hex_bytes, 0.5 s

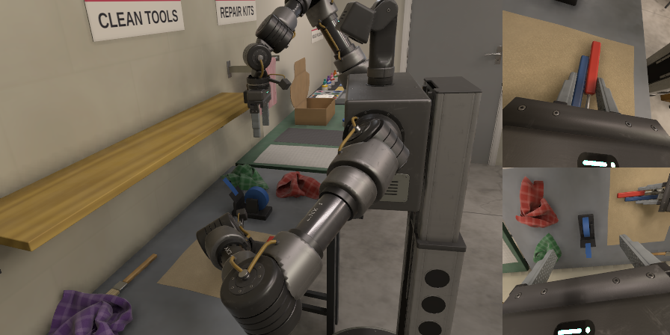R 7 324 1097, 0 100 0, -25 0 -97, 110. L -24 620 870, 29 64 71, 93 0 -38, 34. Base. Camera 637, -3 38 92, 100 8 0

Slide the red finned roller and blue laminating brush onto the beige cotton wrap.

8008008008008008000007FE8017FB81680C7EE8E8800800800
